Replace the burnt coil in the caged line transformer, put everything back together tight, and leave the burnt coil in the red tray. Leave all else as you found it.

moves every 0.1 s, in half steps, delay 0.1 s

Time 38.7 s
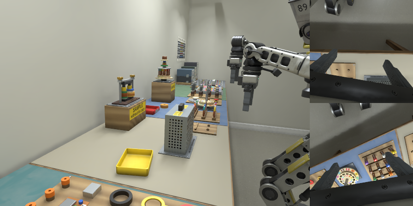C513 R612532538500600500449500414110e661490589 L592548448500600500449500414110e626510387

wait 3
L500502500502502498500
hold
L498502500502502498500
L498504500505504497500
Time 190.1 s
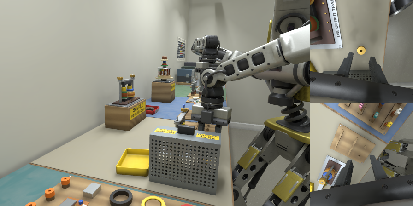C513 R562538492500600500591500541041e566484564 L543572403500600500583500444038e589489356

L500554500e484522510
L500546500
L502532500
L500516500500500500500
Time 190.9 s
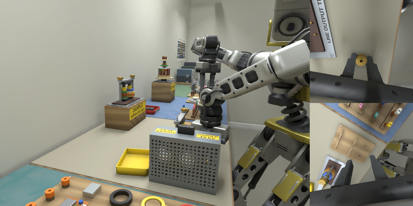C513 R562538492500600500591500541041e566484564 L543583403500600500583500444025e586493357

L500496500
L498474502500496500500
L493448507500490500500
L477426518500466500500
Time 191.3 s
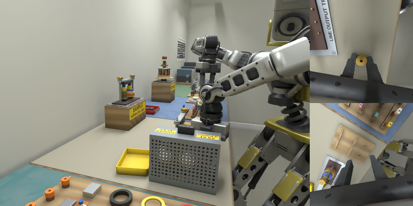C513 R562538492500600500591500541041e566484564 L542576404500600500587500450025e587491357

L460412532498440498500e486456534
L449406540498428500500e478452549
L446406544500422500500e479454553
L446408544500420500500e480458558
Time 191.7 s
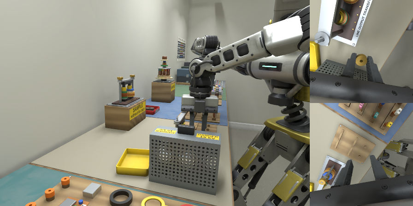C513 R562538492500600500591500541041e566484564 L531555413501600500600499505025e583481366

R500500500 L446412544500420502500e480462561
L446430544500422502500e479474563
L451458538500430500500e478488561
L472502524500458500500
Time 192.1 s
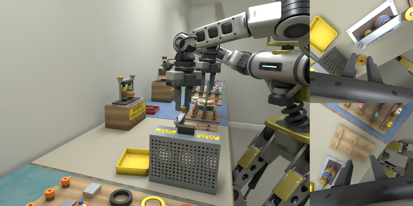C513 R562538492500600500591500541041e566484564 L520542422501600500583499556025e578475380

L491536507500486502500
L500532498
L500510498500500500500
hold
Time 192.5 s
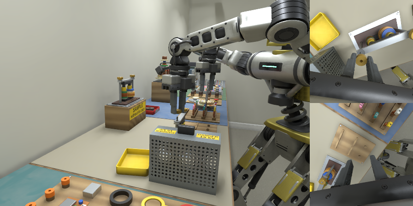C513 R562538492500600500591500541041e566484564 L520547422500600500581500558025e577477381

hold
L500508500
L498516500
L498520500
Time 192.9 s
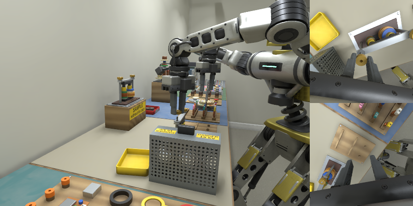C513 R562538492500600500591500541041e566484564 L519550422501600499581500558025e576478381

L500518502502500502500
L500516502
L500516500500508500500
L500510500500550500500
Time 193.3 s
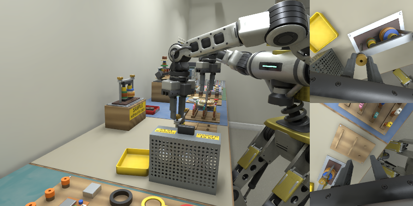C513 R562538492500600500591500541041e566484564 L520553422500600500586500552025e576480381

L500502500500594500500e497512493
L498502500500614500500
L498502500500618500500
L498502500500618500500e497516493
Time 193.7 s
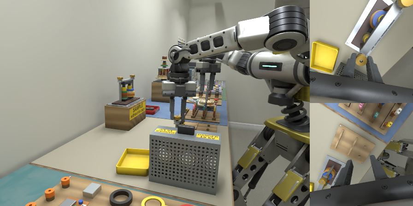C513 R562538492500600500591500541041e566484564 L520553422500600500595500469025e575484379

L498502500500618500500
L498502500500618500500
L496502499500618500500e499514496
L496502499500616500500
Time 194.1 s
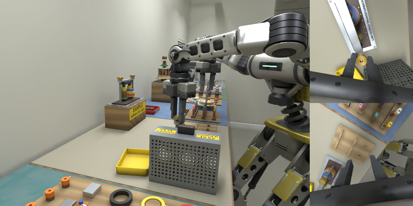C513 R562538492500600500591500541041e566484564 L520553422500600500535500406025e575487377

L496502501500616500500
L496502501500618500500e498512498
L496502501500618500500
L496502501500618500500e498512498
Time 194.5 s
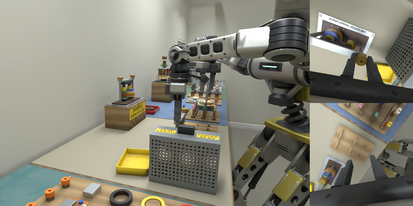C513 R562538492500600500591500541041e566484564 L520553422500600500449500414025e574490376

L496502501500618500500
L495502503500618500500e498510500
L495502503502618500500
L497502504502618500500e501510496
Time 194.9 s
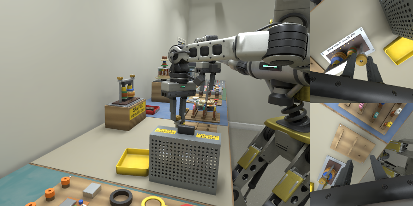C513 R562537492500600500591500541041e566484564 L520553422500600500403500476025e574492376

L497502504502618500500
L497502504502618500500e498508500
L497502504500618500500
L497502504500618500500
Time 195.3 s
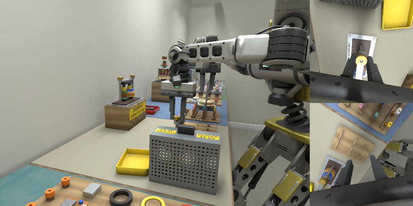C513 R562537492500600500591500541041e566484564 L519553422500600500428500570025e574494375

L499502504500618500500e498510500
L499502504500618500500
L500502502500618498500e500506500
L500502502500618498500
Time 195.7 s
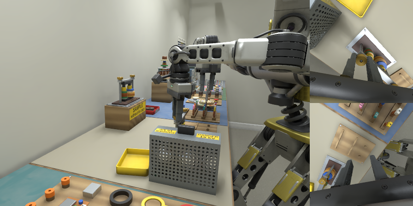C513 R562538492500600500591500541041e566484564 L519553422500600500510500600025e574496375

L500502502500610500500
L500502502500568500500
hold
L500502500500504500500
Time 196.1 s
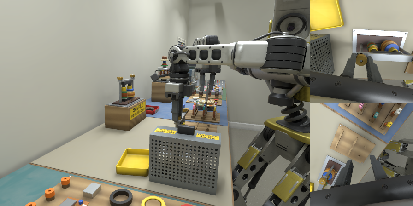C513 R562538492500600500591500541041e566484564 L519553422500600500549500587025e573498375

hold
hold
L500502500500450500519e500492502
L500502500500400500500
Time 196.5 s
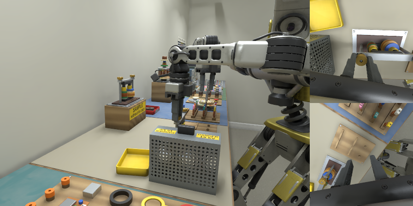C513 R562538492500600500591500541041e566484564 L520554422500600500525500597043e574497375

L500502502500382500500e499490504
L498500502500382500500
L500498500500382500500
L500500498500382500500e502488500
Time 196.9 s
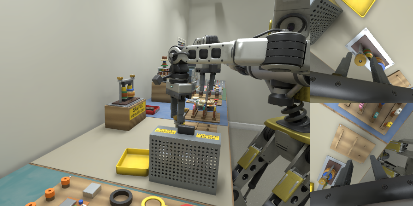C513 R562538492500600500591500541041e566484564 L519554423500600500440500580044e574496375

L500500498500382500500
L500498500500384500500
L500498500500384500500e502492500
L500500500500382500500
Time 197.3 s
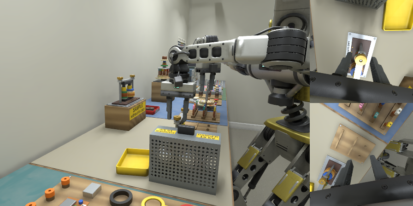C513 R562538492500600500591500541041e566484564 L519553422500600500401500514044e574494375

L500500502500382500500e501486504
L500500500500382500500
L500498500500382500500
L500500500500382500500e501488504
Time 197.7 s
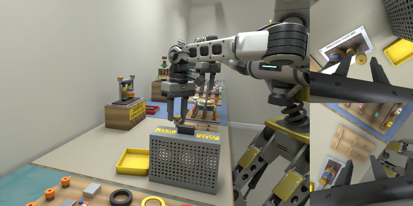C513 R562538492500600500591500541041e566484564 L519553422500600500428500431044e574491376

L500500500500384500500
L500500500500384500500e501486504
L500500500500382500500
L500500500500382500500
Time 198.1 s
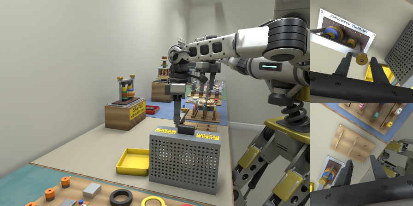C513 R562538492500600500591500541041e566484564 L519553422500600500520500402044e574488377

L500500500502382500500e504486503
L500500500500382500500
L500500500500384500500e503482509
L500500500500384500500
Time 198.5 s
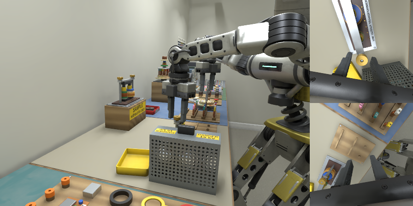C513 R562538492500600500591500541041e566484564 L519553422500600500583500445044e575485378

L500498500500382500500
L500498500500398500460e503484507
L500500500500482500460
L500502500500572500474
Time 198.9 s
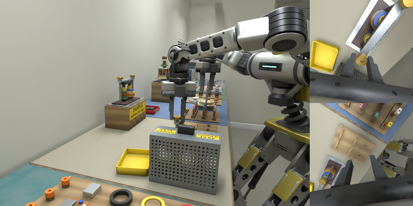C513 R562537492500600500591500541041e566484564 L520553422501600500600499490023e575483379

L498502500500610500500e499514492
L498502500500618502500
L498502500502620500500
L496502499502620500500e497516493
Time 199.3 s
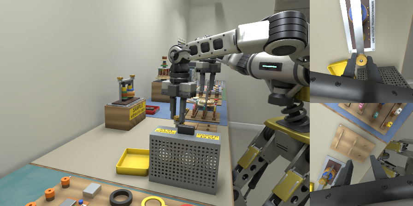C513 R562538492500600500591500541041e566484564 L520553422501600500556500417023e575487377

L496502501500620500500
L496502501500620500500
L496502501502620500500e499514496
L496502501502620500500
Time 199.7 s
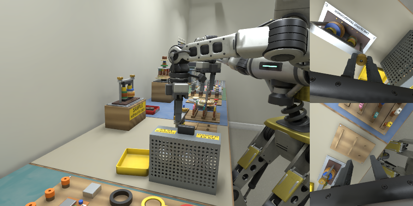C513 R562538492500600500591500541041e566484564 L520553422501600500481500402023e574489377

L496502501502620502500e499512496
L496502501502620502500
L495502503502620500500e498510500
L497502504502620500500
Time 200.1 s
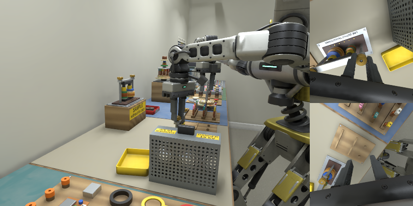C513 R562538492500600500591500541041e566484564 L520553422501600499411500454023e574492376

L497502504502620500500
L497502504502620500500e498512498
L497502504502620500500
L497502504502620500500e498508500
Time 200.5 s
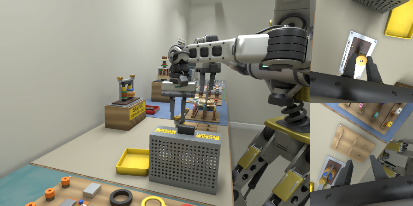C513 R562537492500600500591500541041e566484564 L520553422500600499409500541023e574494375

L497502504502620500500
L497502504500620500500
L500502502500620500500e498508500
L500502502500620498500
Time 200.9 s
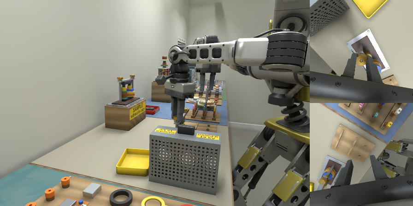C513 R562538492500600500591500541041e566484564 L519553422500600500475500597023e574496375

L500502502500620498500
L500502502500610500500e500502500
L500502502500568500500
L500502502500524500500
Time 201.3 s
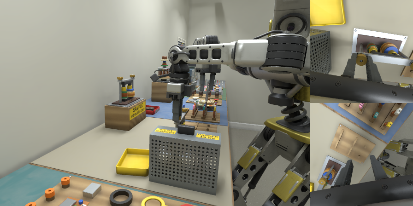C513 R562538492500600500591500541041e566484564 L519553422500600500547500588023e574497375

hold
hold
L498500502500450500521
L498500502500400500500
